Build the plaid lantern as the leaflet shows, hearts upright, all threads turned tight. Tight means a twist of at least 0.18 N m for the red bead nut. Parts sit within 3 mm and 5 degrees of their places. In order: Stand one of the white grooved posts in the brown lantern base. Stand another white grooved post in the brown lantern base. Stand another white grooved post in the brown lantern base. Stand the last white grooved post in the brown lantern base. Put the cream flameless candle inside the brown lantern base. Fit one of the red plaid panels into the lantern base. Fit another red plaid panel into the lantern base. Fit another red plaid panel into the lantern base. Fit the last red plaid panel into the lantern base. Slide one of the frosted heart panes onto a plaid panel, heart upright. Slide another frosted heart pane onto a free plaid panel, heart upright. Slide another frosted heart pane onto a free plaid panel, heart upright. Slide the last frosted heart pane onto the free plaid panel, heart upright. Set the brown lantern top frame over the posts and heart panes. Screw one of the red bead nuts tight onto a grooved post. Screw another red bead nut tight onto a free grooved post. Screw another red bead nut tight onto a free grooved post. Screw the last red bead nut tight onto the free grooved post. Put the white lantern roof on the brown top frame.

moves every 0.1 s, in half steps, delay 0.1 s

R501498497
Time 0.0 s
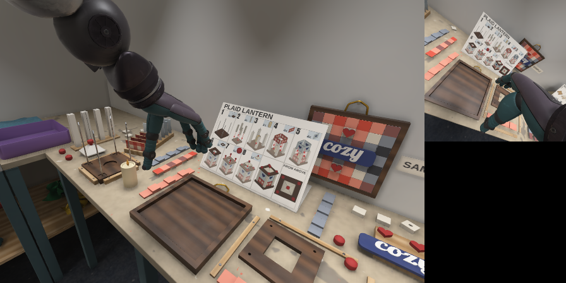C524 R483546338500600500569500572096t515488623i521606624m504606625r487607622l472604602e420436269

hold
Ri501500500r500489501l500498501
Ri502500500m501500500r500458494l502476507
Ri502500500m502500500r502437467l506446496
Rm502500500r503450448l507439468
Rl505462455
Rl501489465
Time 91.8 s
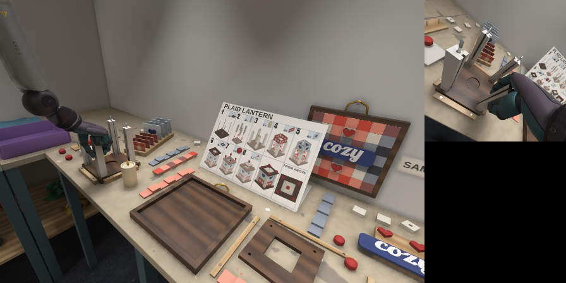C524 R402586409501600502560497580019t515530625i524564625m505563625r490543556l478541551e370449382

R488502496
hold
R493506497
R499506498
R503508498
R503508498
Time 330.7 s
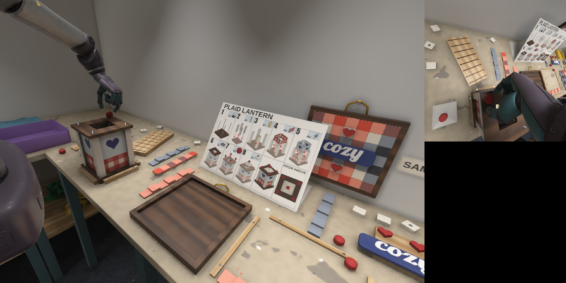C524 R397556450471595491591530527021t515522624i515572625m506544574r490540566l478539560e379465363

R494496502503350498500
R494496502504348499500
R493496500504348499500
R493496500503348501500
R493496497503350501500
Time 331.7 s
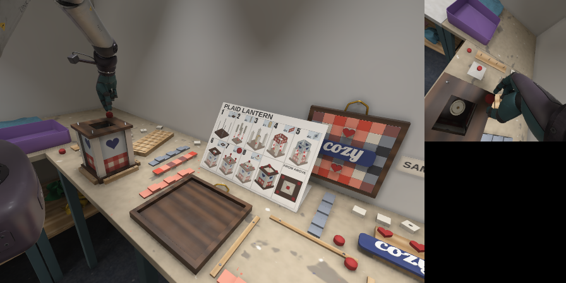C524 R396556450522596481429529565021t515522624i515572625m506544574r490540566l478539560e419458365

R501496490501348504500
R502496489501350504500
R502498489498350504500
R503498491497350502500
R505500490498350501500
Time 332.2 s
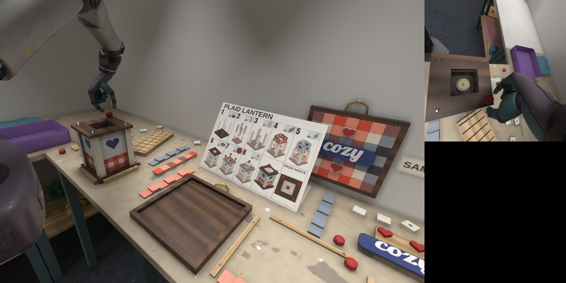C524 R397555450525596512412527461021t515522624i515572625m506544574r490540566l478539560e428474376

R506500491498350501500
R506498491497348499500
R506504494497362499500
R504514495496384498500
R504524495497418499500
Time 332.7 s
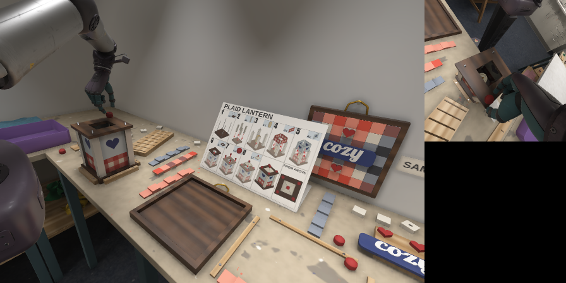C524 R397556450505596526478527406021t515522624i515572625m506544574r490540566l478539560e422480380

R502528496499452498500
R502526496
R501518497
R499512496
hold
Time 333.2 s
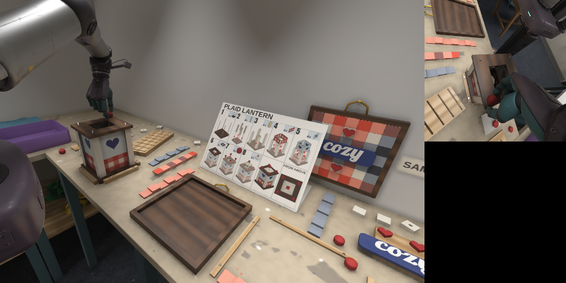C524 R397561450498597526506526404021t515522624i515572625m506544574r490540566l478539560e420483382

hold
hold
hold
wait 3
R502500499t500505500i500496500
hold
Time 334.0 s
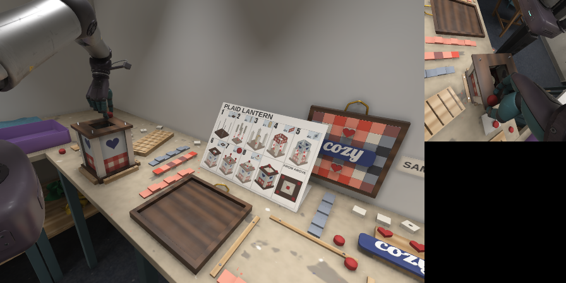C524 R397561450498597526506526404021t515522624i515572625m506544574r490540566l478539560e420483382

R500500500t500505500i500496500
Rt500504500i500496500
Rt500504500i500496500
R501498497500504500500t500501500i500499500
R499498496500524500500t501516495i502485495m500500499r500500499l501500499
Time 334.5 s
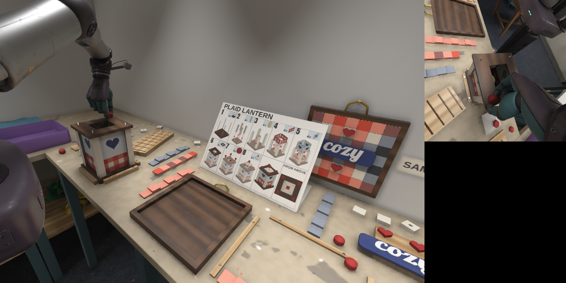C524 R397562450498597526505526404012t515528625i515567625m506544574r490540566l478539560e420483382

R498498497500550500500t503531487i505470487m500500497r500500497l501500497
R496498498500588500500t504537483i506465483
R494498499500618500500t505536483m500500497r500500497l501500497
R494498499500638500500t506537482i505465483m500500497r500500497l501501498
R494498502501646502500t507536483i504467484m500500497l501501498
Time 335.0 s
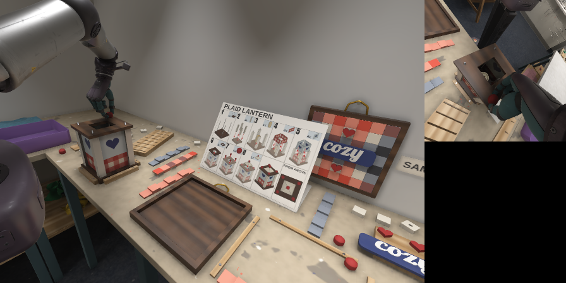C524 R397562450512597523459526413009t513530624i517564624m507544570r490540562l479539556e422484382

R494498502501650502500t507533485i504469486m500500497r500500497l500500498
R495498503503650501500t507529488i504473489m500500497l500500498
R498498504503650501500t506526490i502476491m500500497r500501497l500500498
R499498506503650501500t504523492i504479493m500500497l500501498e498428456
R501498504501652502500t502521493i503482494
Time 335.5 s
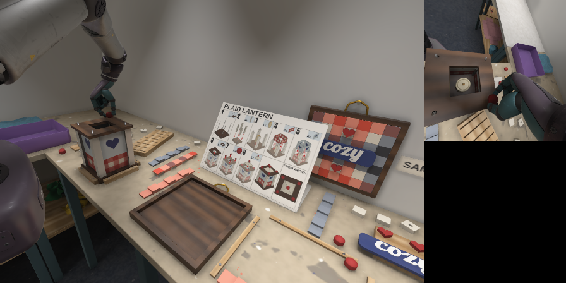C524 R397562450526596502404526491009t517530624i515564624m507544565r490541558l479540553e429474376

R502498503501652502500t501518494i502484495m500501498r499501498l500501499
R504498502500650500500t501517495i502486496l500501499
R504498502502650499500t501516495i502487496r500501499
R507498503502650499500t502520494i503483495r500502499
R507498500502650499500t503522493i503482494
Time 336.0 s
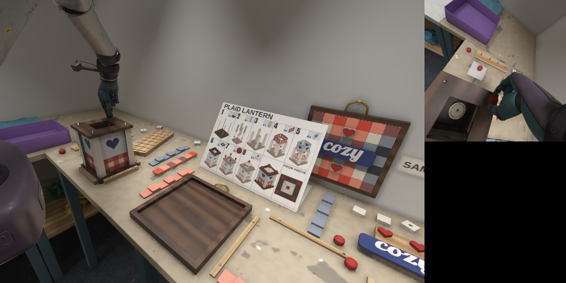C524 R397562450512596476453527584011t515529624i515564625m507545563r490542556l478542551e416458366

R509498499502650499500t503523492i503480493
R508496497502650499500
R508496497501650497500e341524484
R508496495501650497500i503481494
R506496494499650496500
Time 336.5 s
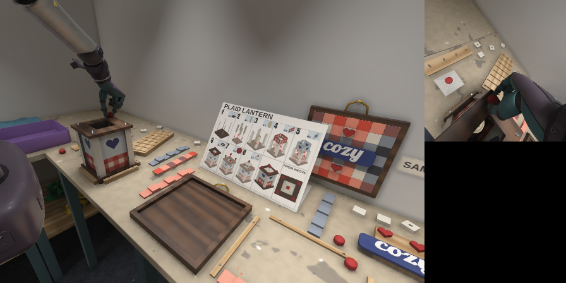C524 R397562450488596476541527587010t516529624i515564625m507545563r490543556l478542551e394457362

R505496492501650497500
R505496492499652498500t502521493i503482494
R503496491499652498500
R502498492499650498500t502519494i503484495
R499498491499650498500
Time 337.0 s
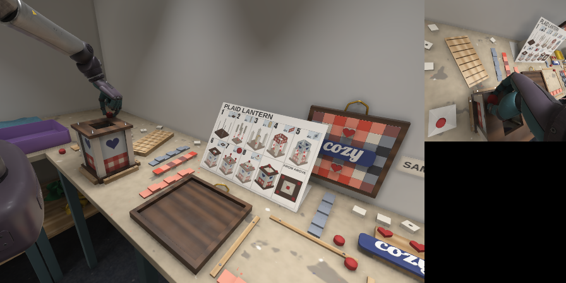C524 R397562450473596498596527508010t515529624i515564625m507545563r490543556l478542551e374469364

R498498489500650500500i502485495
R496498491498650501500t503518494
R495498492498650501500
R495498492497646502500
R495496492499626503500t504519494i503483495
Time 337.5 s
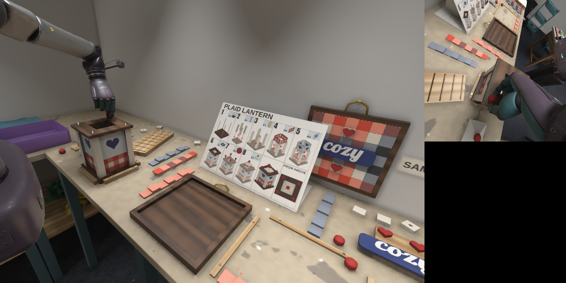C524 R397562450486597522555526421010t515530624i515565625m507545563r490543556l478542551e375482373

R496496493499600503500t503520493i503481494
R497496495499564503500
hold
hold
hold
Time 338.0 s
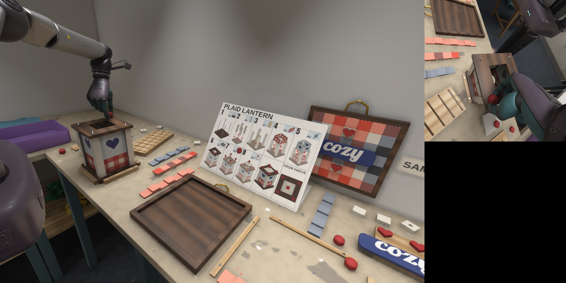C524 R397562450499597526504526403010t515530624i515565625m507545563r490543556l478542551e382486378

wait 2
Rt501510497i501491497
Rt500499500i500499500
Rt500498500i500502500
Rt500496500i500504500
Rt500494500i500506500m500500502r500499502l500499501
Rt500494500m500499507r500496504l501497503
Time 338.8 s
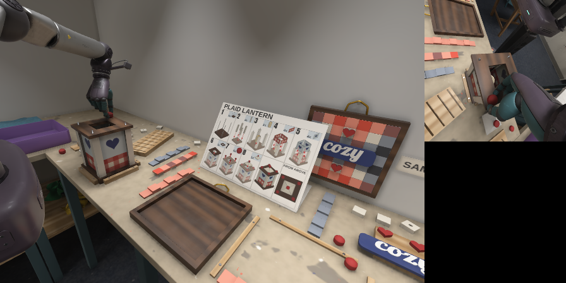C524 R397561450499597526504526403016t515526624i515568625m507545563r490543556l478542551e382486378

Rt500497500m500498508r500499505l500498505
Rm500499507r500499503l500499503
R501494497m500500505r500501504l500500502
R501484497m500500502l500501503
R501472497500488500500m500500502r500501503
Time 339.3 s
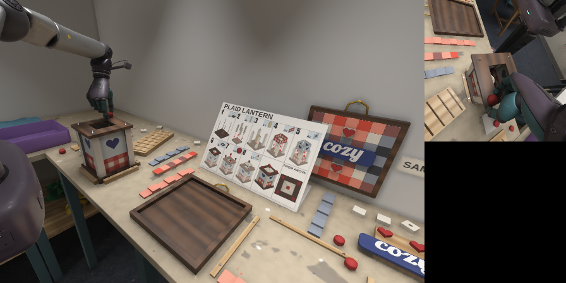C524 R397561450499597526504526403021t515522624i515572625m507543573r490541562l478539556e382486378

R502464496500466500500r500500502l501500502e489490490
R502466496500432500500l501500501e476484482
R503476498500396500500r500499501e461478473
R504488499500370500500r500499501l500500501
R506494501500356500500
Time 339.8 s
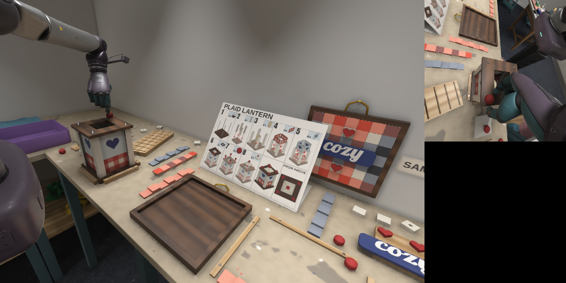C524 R397556450489597523540526412021t515522624i515572625m507543574r490541565l479540559e380483375

R506496501502350499500
R504498502502348499500r500500501
R501498502501348497500
R499498503501348497500
R499498503501348497500
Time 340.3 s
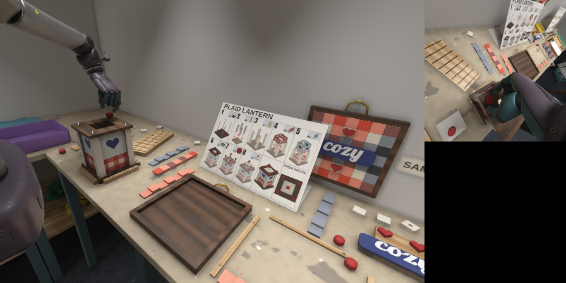C524 R397556450473596502596527490021t515522624i515572625m507543574r490540566l478539559e373472366

R498498504502348499500
R497498502502348499500
R494498502503350501500
R494498502503350501500
R493498500503350501500e623466506
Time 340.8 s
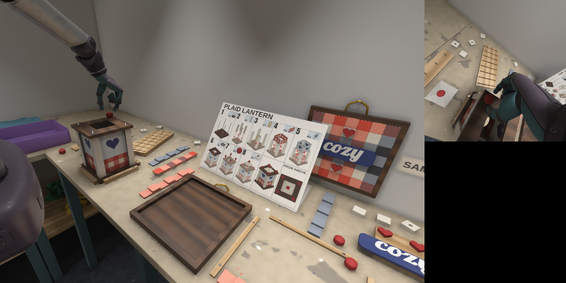C524 R397556450485596477555527579021t515522624i515572625m507543574r490540566l478539559e384458360

R493496500503348501500
R492496498504348502500
R493494497502348503500
R495494496502350503500
R495494496502350503500
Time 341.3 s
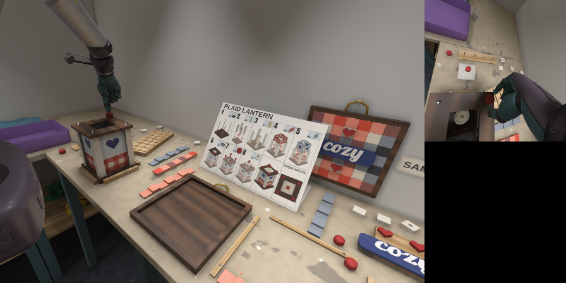C524 R397556450512596475459527587021t515522624i515572625m507543574r490540566l478539559e410454363

R496494493501350504500e581560543
R497496492501348504500
R499496491499348503500
R502498492499348503500
R503498491498350501500
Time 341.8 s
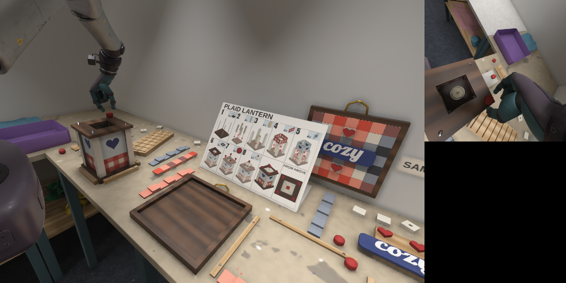C524 R396556450527596499404527506021t515522624i515572625m507543574r490540566l478539559e425465371

R505498490498350501500
R505498490498350501500
R506498491498350501500
R505498492497350499500
R506504494497362499500
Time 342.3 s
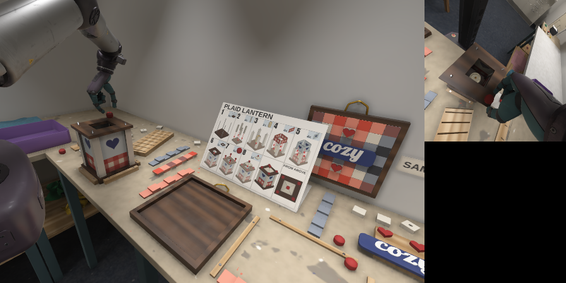C524 R397556450511596524455527415021t515522624i515572625m507543574r490540566l478539559e422479380

R504514495499384498500
R504522495499418498500
R502528496499452498500
R502526496
R501520497
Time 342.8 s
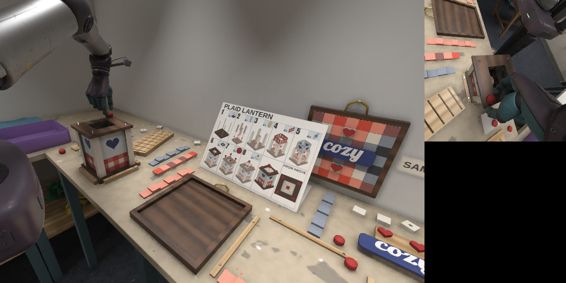C524 R397559450498597526507526404021t515522624i515572625m507543574r490540566l478539559e418481381

hold
R499504496
hold
hold
hold
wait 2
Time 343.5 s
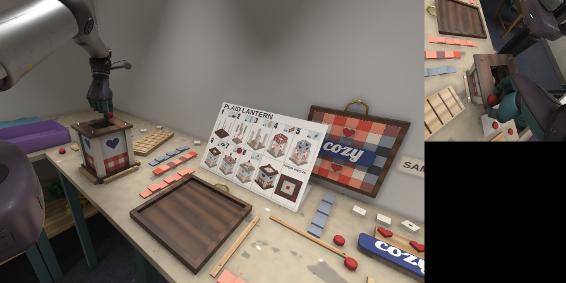C524 R397561450498597525509526404020t515522624i515571625m507543574r490540566l478539559e418483382

hold
R501500497t500505500i500496500
R501502497
Ri500496500
Rt500504500i500496500
Rt500504500i500496500
R501500497501504502500t500501500i500501500
R499500496501522502500t501512497i502489497m500501499r500500499l500500499
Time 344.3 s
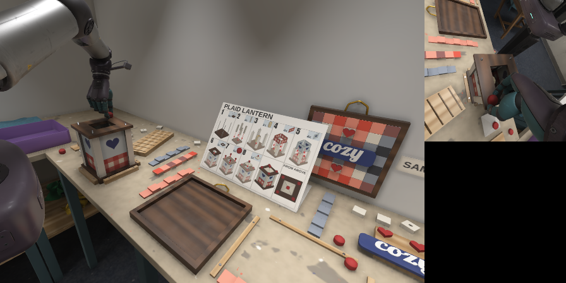C524 R397562450498597525509526404012t515527625i515566625m507543574r490540566l478539559e418483382

R498500497500548500500t503528490i505474490m500500497r500500497l500500497
R496498498500584500500t505540480i507463480l501500497
R496498498500614500500i504465481m500500497r500500497
R496498501502632499500t508540480i503464481m500500497r500500497l501501498
R494496502503640501500t510539481i505465482m500500497r500500497l500500498
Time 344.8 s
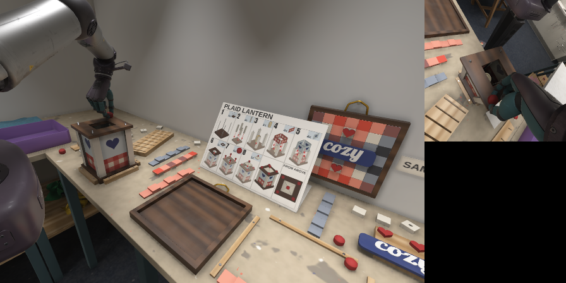C524 R397562450508597524472526407008t512530624i518563624m507543571r490540563l479540557e420483382

R492496503503642501500t510536483i505468484m500500497r500500497l500500498
R495498503501644502500t507531487i504473488m500500497r500500497l500500498
R498498504501644502500t505525491i504478492m500500497l500501498
R501498504501646502500t503521493i503483494m500500497r500501497l500501498e503434460
R502498503501644502500t503518494i501485495l500501498
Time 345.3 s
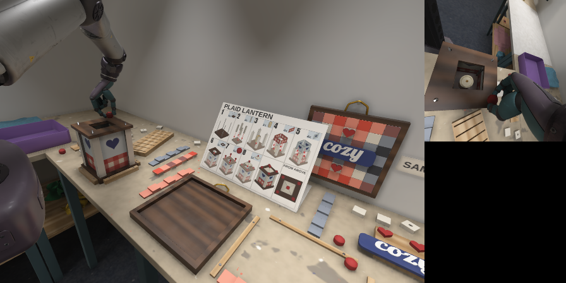C524 R397562450525597507408526472009t516529624i517563625m507543566r490540559l479540553e427475377

R501498502500644500500t503517494i500486495m500501498
R504498502502644499500t503519494i501484495r499501499l500501499
R504498502502644499500t503524491i502479492m500501499
R506498501502644499500t504528490i504476491r499502499
R507498500502644499500
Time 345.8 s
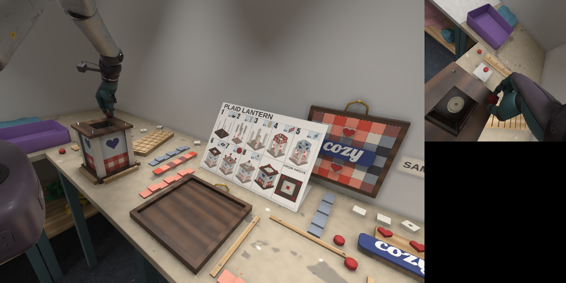C524 R397562451519596482427526563010t516529624i515564624m507544563r490542556l478542551e421461368

R507498500502644499500
R506498498502644499500t505529489i502474489
R507498496502644499500t506531488i501473488
R508496495501644497500t506531487e347532485
R507496493499644498500t504528489i504477491
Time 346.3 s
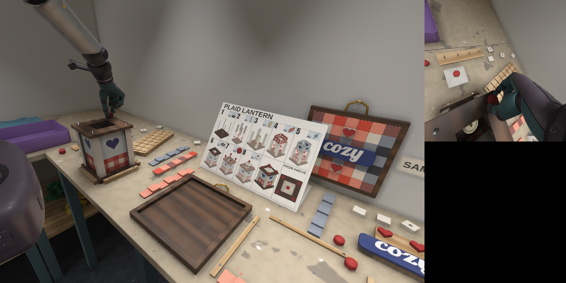C524 R397562451495597474514526595010t516529624i515563624m507545563r490543556l478542551e397456363

R505496492499644498500t503525490i504479492
R505496492499644498500t501524492i503480493
R502496492499644498500t501523492i503481493
R502496492499644498500t501522492
R501496490499644498500t501521493i503483494
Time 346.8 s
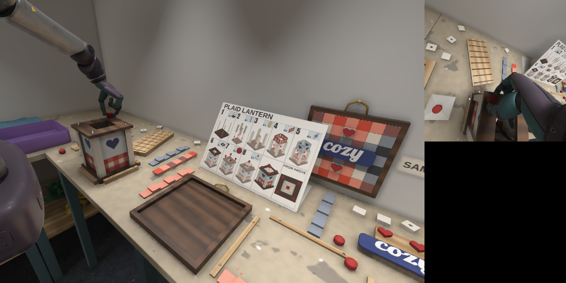C524 R398562450475596490588527539010t517529624i515564625m507545563r490543556l478542551e374467362

R499498491500644500500t502520493
R498498489498644501500
R496498491498644501500
R496496491498640501500t503523492i504479492
R497496492498622501500t503525491i504477491
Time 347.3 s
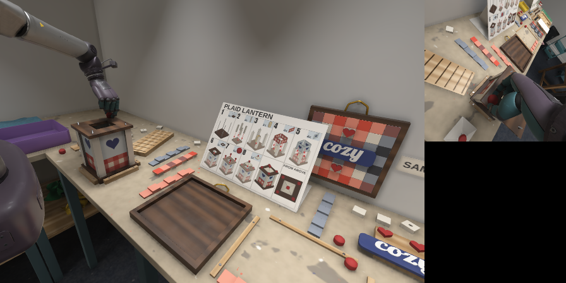C524 R397562450479597515580526446010t516529624i515564625m507545563r490543556l478542551e372480370

R498496494499596503500i504476491e534534533
R499498496499562503500t503527490i503474490
R499496496t504528489i503474489
Rt506529488i502473488
Rt505527490i504476491
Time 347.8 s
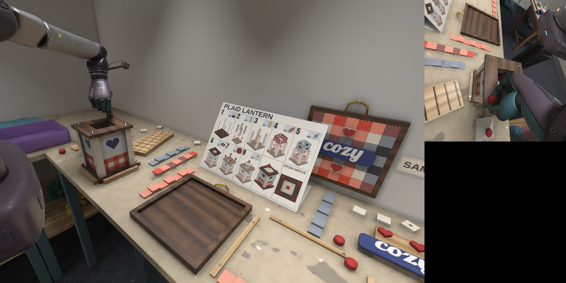C524 R397562450492597524533526409010t515529624i515564625m507545563r490543556l478542551e377487376

Rt504524491i504478492
Rt503522492i504480493
Rt502520493i503482494
Rt501515496i502487496
Rt500505499i500495499
Rt500499500i500501500
Rt500497500i500503500
Rt500495500i500504500
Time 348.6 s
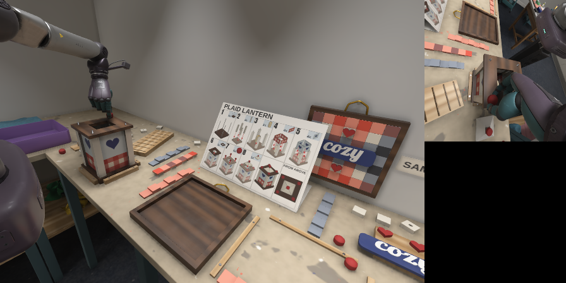C524 R397562450492597524532526409012t516528624i515565625m507545563r490543556l478542551e377487376

Rt499493500i499507500m500499505r500498504l501498503
Rt499495500i500504500m500498507r500499503l500499503
Rt499498500i500503500m499499508r500498507l501498505
Ri500503500m499500506r500500504l500499503
R501490497r500500504
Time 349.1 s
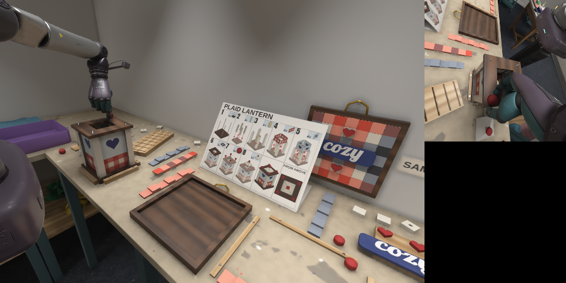C524 R397562450491597525532526409020t516521624i515570625m507543570r490541560l478540554e377486376

R501478497500496500500m500500502r500500502l500500502
R502468496500476500500r500500502
R503464498500450500500i500499500m500500501r500500502
R503472498500412500500l501500502
R504482502500380500500r500499501
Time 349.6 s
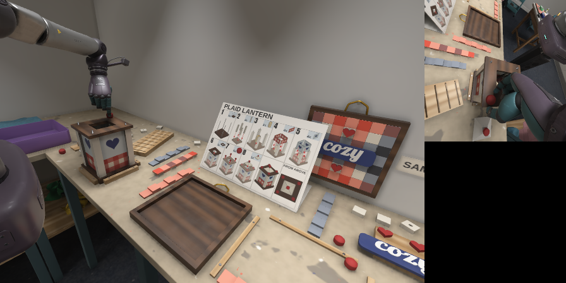C524 R397558450489597523541526413022t515521624i515573625m506543573r490541565l478540558e377484375

R503492501500360500500
R504496502502350499500
R504496502502348499500e481436448
R501496502502346499500
R499498503501346497500
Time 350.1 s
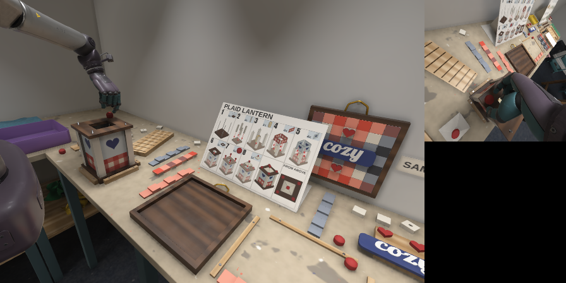C524 R398556450473596505594527480021t515521624i515572625m506543574r490540566l479539559e372473366

R498498504503346498500
R495498503503348498500
R495498503502348499500
R494498502502348499500
R493496500503346501500
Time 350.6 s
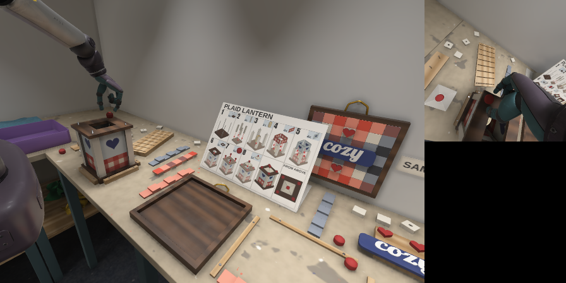C524 R397556450482596479563527573021t515521624i515572625m506543574r490540566l479539559e381459360

R493496500504346502500
R493494497504346502500
R493494497504348502500e632516526
R495494496502348503500
R494494494502348503500
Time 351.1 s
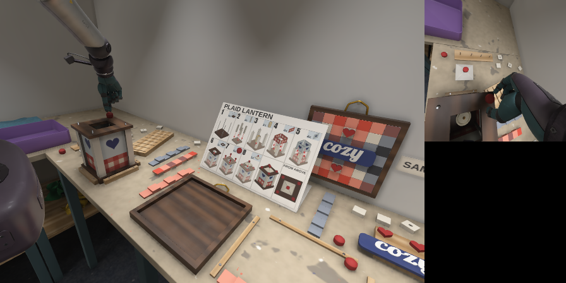C524 R397556450513596476458527586021t515521624i515572625m506543574r490540566l479539559e413456364

R497494495502346503500
R497496492501346504500
R499496491499346503500
R502498492499348503500
R503498491498348501500e493572548
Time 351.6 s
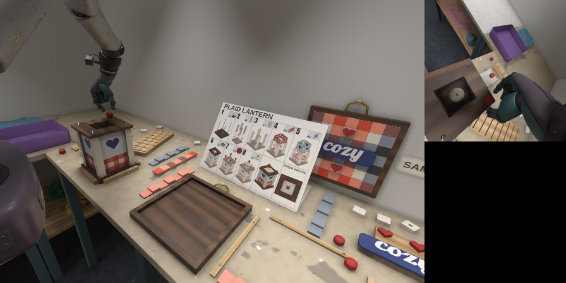C524 R396556450526596497405527514021t515521624i515572625m506543574r490540566l479539559e424465371

R506498491498348501500
R505500490498352501500
R503508491498372501500
R505520492499398498500
R504526495499436498500
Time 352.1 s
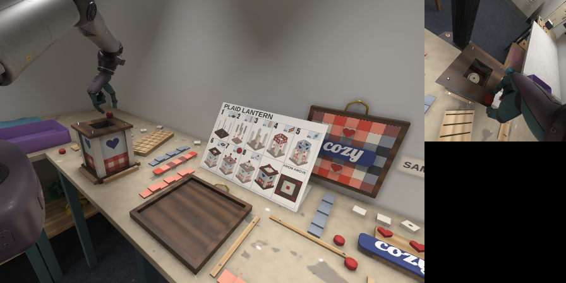C524 R397556450516597521439526425021t515522624i515572625m506543574r490540566l479539559e422477379

R502528496
R501522497
R499516496
hold
hold
